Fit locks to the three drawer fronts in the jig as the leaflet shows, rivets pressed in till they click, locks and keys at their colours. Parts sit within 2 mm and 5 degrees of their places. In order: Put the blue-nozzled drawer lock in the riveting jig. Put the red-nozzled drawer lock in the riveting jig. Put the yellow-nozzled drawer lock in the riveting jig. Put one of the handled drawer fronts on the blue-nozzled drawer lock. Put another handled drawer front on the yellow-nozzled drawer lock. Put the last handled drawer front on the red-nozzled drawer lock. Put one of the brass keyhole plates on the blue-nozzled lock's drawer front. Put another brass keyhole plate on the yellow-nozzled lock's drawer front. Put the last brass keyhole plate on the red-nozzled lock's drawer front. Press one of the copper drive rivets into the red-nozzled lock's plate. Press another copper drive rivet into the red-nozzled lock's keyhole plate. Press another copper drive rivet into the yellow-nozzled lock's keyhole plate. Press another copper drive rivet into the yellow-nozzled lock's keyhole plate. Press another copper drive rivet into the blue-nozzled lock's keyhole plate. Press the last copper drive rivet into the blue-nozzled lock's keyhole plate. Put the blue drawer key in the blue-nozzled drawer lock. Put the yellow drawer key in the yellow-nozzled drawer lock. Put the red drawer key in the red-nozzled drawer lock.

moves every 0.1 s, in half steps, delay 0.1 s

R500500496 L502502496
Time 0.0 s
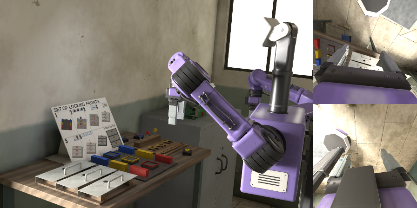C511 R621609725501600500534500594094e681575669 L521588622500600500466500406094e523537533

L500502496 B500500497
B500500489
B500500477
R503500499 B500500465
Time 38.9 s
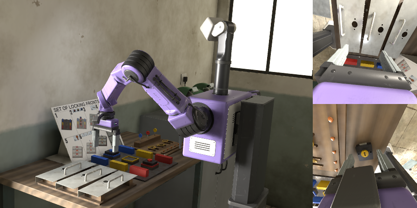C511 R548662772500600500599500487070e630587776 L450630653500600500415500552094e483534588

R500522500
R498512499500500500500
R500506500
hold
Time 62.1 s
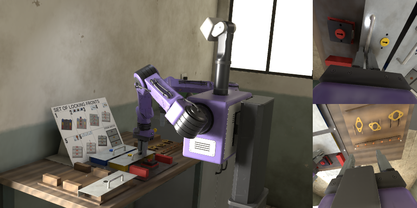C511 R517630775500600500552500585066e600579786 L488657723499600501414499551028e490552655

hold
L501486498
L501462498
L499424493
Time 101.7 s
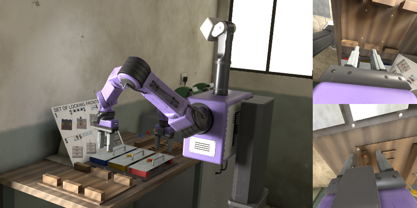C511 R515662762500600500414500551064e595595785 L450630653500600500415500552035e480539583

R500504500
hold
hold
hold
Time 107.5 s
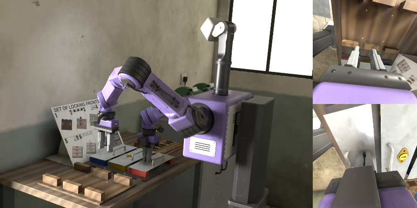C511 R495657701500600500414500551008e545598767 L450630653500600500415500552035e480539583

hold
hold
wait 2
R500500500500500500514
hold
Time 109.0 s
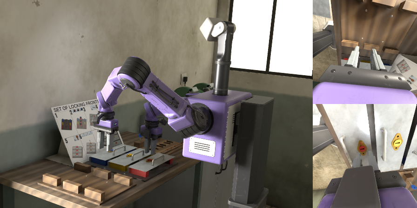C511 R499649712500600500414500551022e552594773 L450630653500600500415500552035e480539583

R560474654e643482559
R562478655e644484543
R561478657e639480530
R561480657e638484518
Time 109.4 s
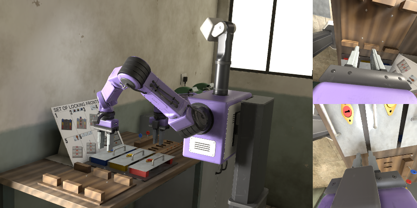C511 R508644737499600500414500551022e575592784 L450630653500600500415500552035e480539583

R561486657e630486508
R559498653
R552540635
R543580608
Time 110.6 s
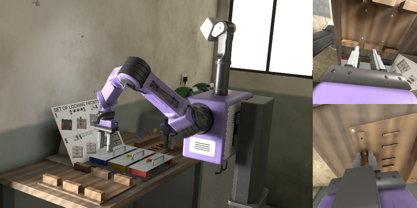C511 R523662774500600500414500551022e604592785 L450630653500600500415500552035e480539583

hold
hold
hold
R500500500500500500478
hold
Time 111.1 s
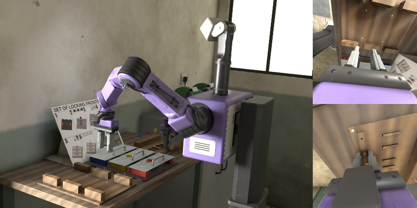C511 R522663774500600500414500551022e604592785 L450630653500600500415500552035e480539583

hold
hold
R499486497
R498464495
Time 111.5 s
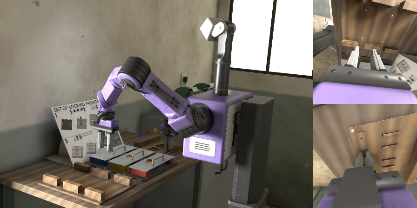C511 R522663774500600500414500551008e604592785 L450630653500600500415500552035e480539583

R492442471
R479430434e471494504
R466434397e444500506
R456444372e421508506
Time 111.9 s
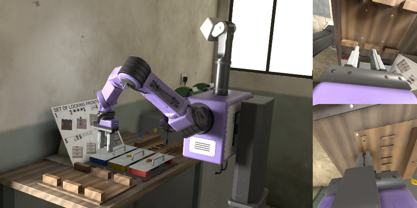C511 R520654768500600500414500551008e603590785 L450630653500600500415500552035e480539583

R452458361
R450464356
R451468354e380498490
R453468355e374492481
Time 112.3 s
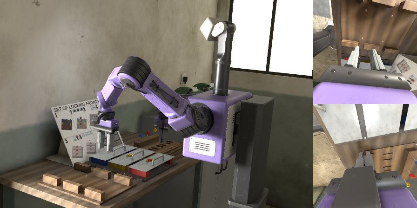C511 R512647746500600501414500551008e588591786 L450630653500600500415500552035e480539583

R453476355e372494471
R453490355e366500455
R458512372
R470536407
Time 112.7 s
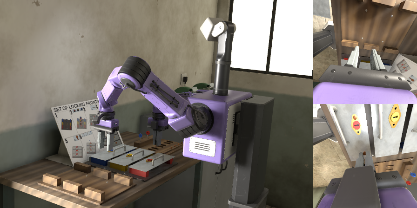C511 R505643722501600501414500551008e567590781 L450630653500600500415500552035e480539583

R483546445
R493544474
R497532492
R498520499
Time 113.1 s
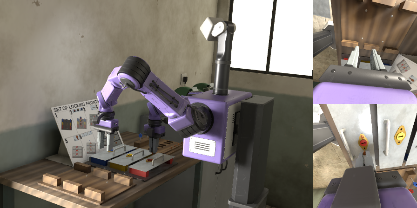C511 R501650712500600500414500551008e556593776 L450630653500600500415500552035e480539583

R500512500
hold
hold
hold
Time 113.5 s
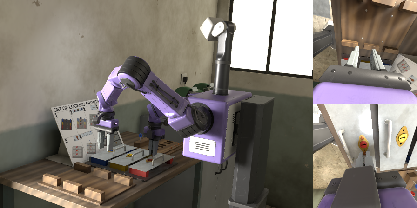C511 R501652712500600500414500551008e556595776 L450630653500600500415500552035e480539583

R500500500
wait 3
R500500500
R500504500
R500508500
R500510500
R500512500e503514499
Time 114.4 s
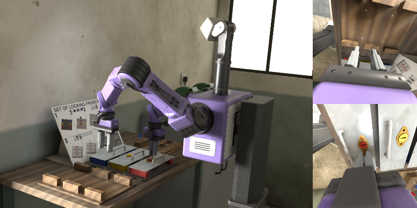C511 R501652712500600500414500551008e556595776 L450630653500600500415500552035e480539583

R500514500
R500516500
R500514500
R500514500
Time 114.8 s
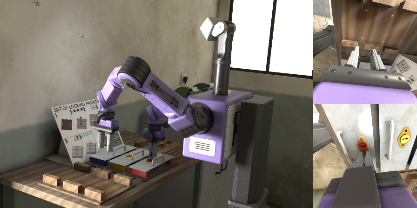C511 R501655712500600500414500551008e556597775 L450630653500600500415500552035e480539583

R500514500
hold
hold
hold
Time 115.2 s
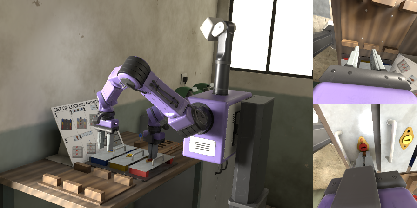C511 R501657712500600500414500551008e556598775 L450630653500600500415500552035e480539583

R500502500
R500506500
R500512500
R500516500
R500522500
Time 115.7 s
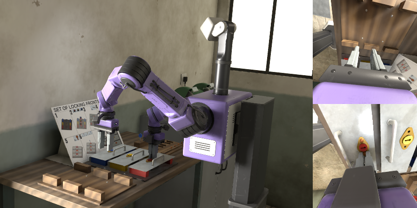C511 R501657712500600500414500551008e556598775 L450630653500600500415500552035e480539583

hold
hold
R500512500
R500504500
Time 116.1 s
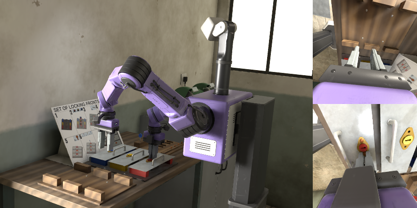C511 R501657712499600500414499551008e556598775 L451630653500600500415500552035e480539583

R500502500e500504500
R500500500e502506501
hold
hold
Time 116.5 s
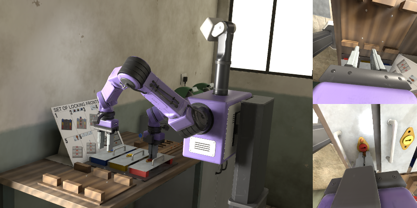C511 R501657712500600500414500551008e556598775 L450630653500600500415500552035e480539583

hold
R498500499500500500514
hold
hold
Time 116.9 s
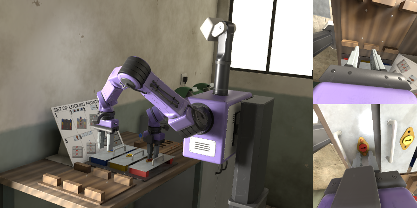C511 R501657712500600500414500551022e556599775 L450630653500600500415500552035e480539583

R500500500
R502496501
R504476506
R506452519
R518436554e545460531
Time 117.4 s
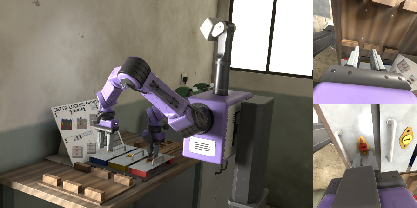C511 R501656712500600500414500551022e556598775 L450630653500600500415500552035e480539583

R534434590e583462545
R547448623e614474549
R553462642e632480544
R556476650e637486534
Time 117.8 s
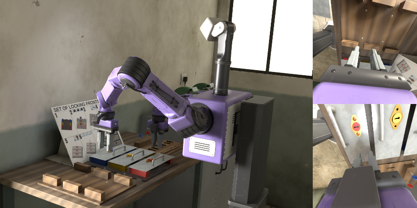C511 R506645727499600500414500551022e567592781 L450630653500600500415500552035e480539583

R558482651e638486523
R558484651e628482511
R557486652e623482502
R557494652e612486495
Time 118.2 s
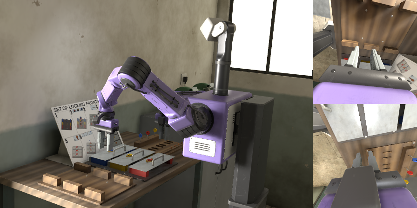C511 R515642751500600500414500551022e590590786 L450630653500600500415500552035e480539583

R554508649
R548548626
R538586599
R524602561
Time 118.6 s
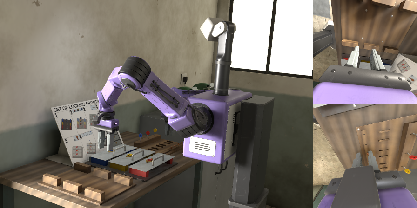C511 R524645774500600499414500551022e606588785 L450630653500600500415500552035e480539583

R513594533
R505570512
R501548503
R500528500
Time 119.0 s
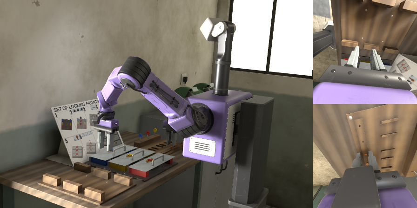C511 R526660780500600500414500551022e609590784 L450630653500600500415500552035e480539583

R501516498
R500508500
R500504500
hold
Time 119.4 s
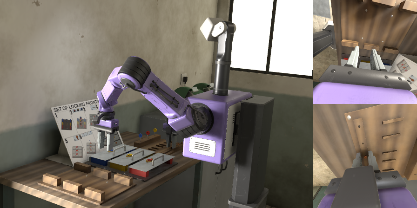C511 R526663780500600500414500551022e608590784 L450630653500600500415500552035e480539583

hold
hold
R500500500500500500478
hold
hold
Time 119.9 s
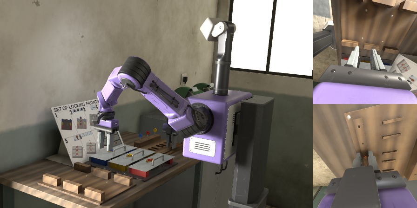C511 R526663780500600500414500551010e608590784 L450630653500600500415500552035e480539583

hold
R499486497
R497460496
R482434478
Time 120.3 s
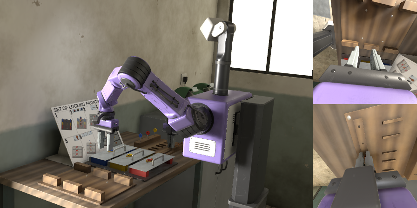C511 R526662780500600500414500551008e608590784 L450630653500600500415500552035e480539583

R455420447
R428428416e423508511
R408448393e393516510
R396468380
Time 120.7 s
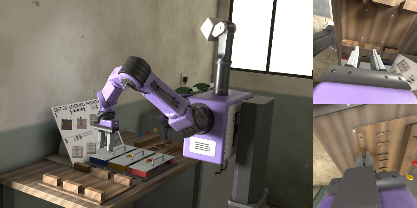C511 R518650771500600500414500551008e603589785 L450630653500600500415500552035e480539583

R392480376
R391484373e353508482
R392484371e353506468
R392486371e355502456
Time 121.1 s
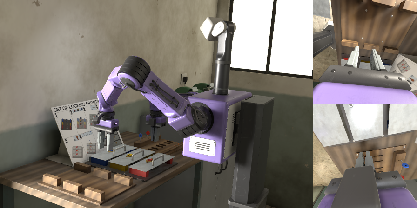C511 R501646751501600500414501551008e580591785 L450630653500600500415500552035e480538583

R392486371e360494445
R391490373e364494431
R391496373e370496419
R404508386e391504418
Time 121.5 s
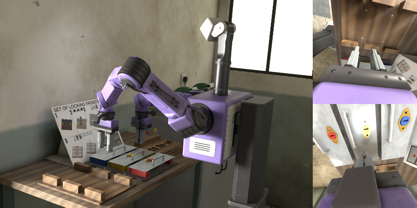C511 R483644730501600500414501551008e556591776 L450630653500600500415500552035e480539583

R426526410e421514430
R450536442e451524449
R474538472
R489532490
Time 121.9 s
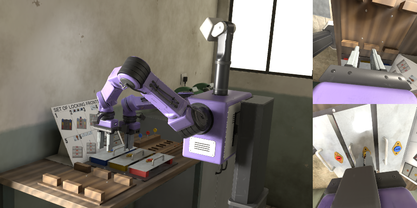C511 R471648716501600500414501551008e540592764 L450630653500600500415500552035e480539583

R496522498
hold
R500506500
R500504500
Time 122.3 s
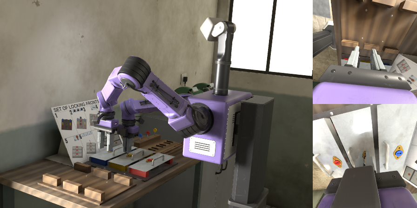C511 R470652715500600500414500551008e539595762 L450630653500600500415500552035e480539583

hold
hold
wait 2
R501502503
R501506503
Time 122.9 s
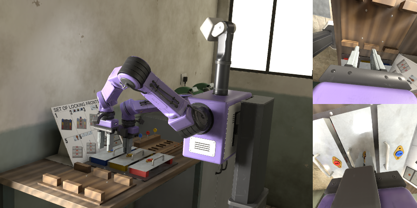C511 R470652715500600500414500551008e539595762 L450630653500600500415500552035e480539583

R501510503
R502512501
R500514500
R500514500
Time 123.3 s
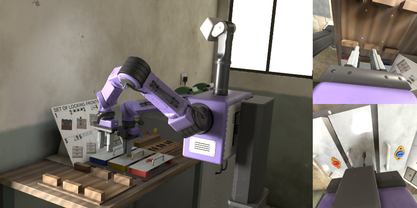C511 R470654716500600500414500551008e539596762 L450630653500600500415500552035e480539583

R500516500
R500516500
R500514500
hold
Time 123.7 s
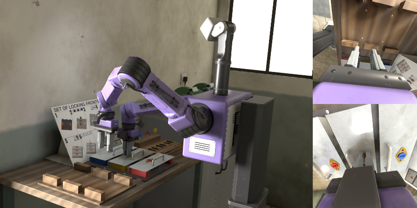C511 R470656716500600500414500551008e540597762 L450630653500600500415500552035e480539583

hold
hold
R500508500
R501514498
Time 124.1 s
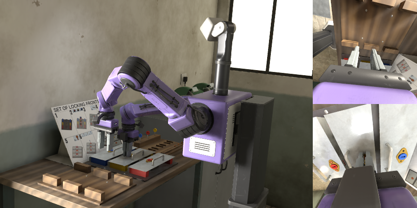C511 R470657715500600500414500551008e540597762 L450630653500600500415500552035e480539583

R501520498e502518496
R501524498
R501526498
R501522498
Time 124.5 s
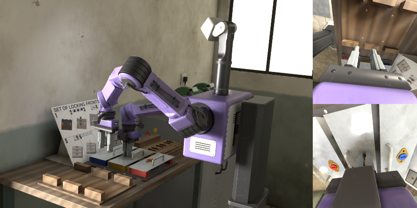C511 R470657715500600501414499551008e539598762 L451629653500600500415500552035e480539583

R501514498
R501504498
R501502498
R501500498
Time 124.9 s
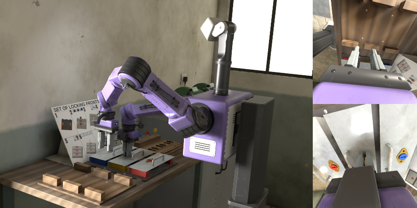C511 R470657715500600500414500551008e539598762 L450630653500600500415500552035e480539583

hold
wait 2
R500500500500500500514
hold
hold
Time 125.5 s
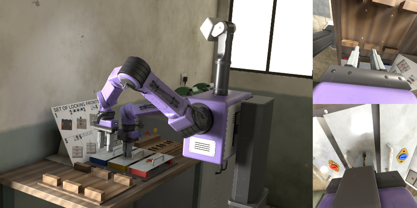C511 R470657715500600500414500551009e540598762 L450630653500600500415500552035e480539583

hold
R503488504
R505464507
R524442528e524470532
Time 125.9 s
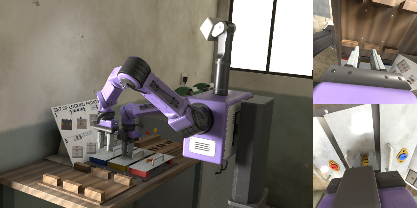C511 R470657716500600500414500551022e540598762 L450630653500600500415500552035e480539583

R549434559e551470554
R576442591e587472578
R592460612e607482581
R600474623e624490579
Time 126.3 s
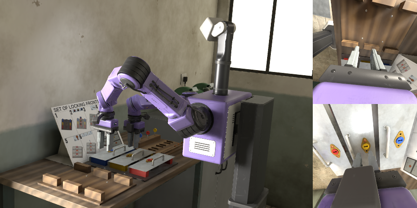C511 R478647725499600500414499551022e547593770 L450630653500600500415500552035e480539583

R603482626e631492569
R604488624e636490558
R604488624e638488545
R606488625e640488533
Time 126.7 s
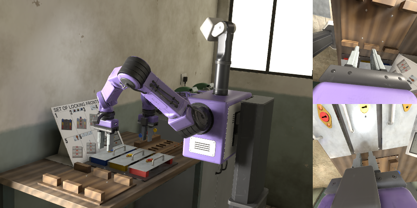C511 R495644746499600500414499551022e568591782 L450630653500600500415500552035e480539583

R606488625e639488521
R606490625
R606490625
R604494624
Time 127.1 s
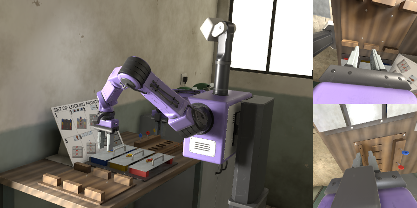C511 R512642766499600500414500551022e591589786 L450630653500600500415500552035e480539583

R604502624
R594532613
R579572594
R554598567
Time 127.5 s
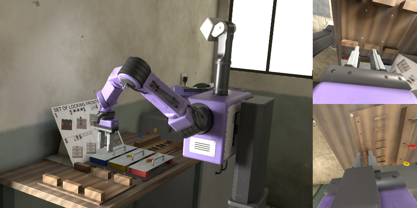C511 R528644786500600500414500551022e610586784 L450630653500600500415500552035e480539583

R533600538
R514582516
R505558504
R500536500
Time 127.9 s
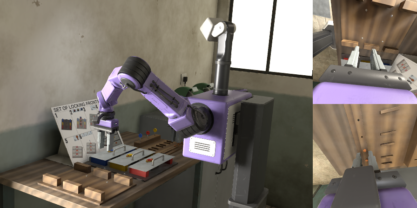C511 R533659792500600500414500551022e615587783 L450630653500600500415500552035e480539583

R500520500
R500512500
hold
hold
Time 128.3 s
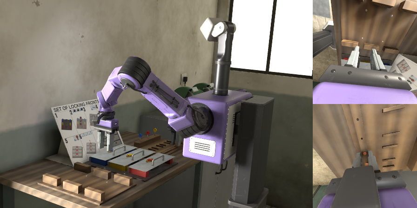C511 R533663792500600500414500551022e614588783 L450630653500600500415500552035e480539583

hold
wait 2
R500500500500500500478
hold
hold
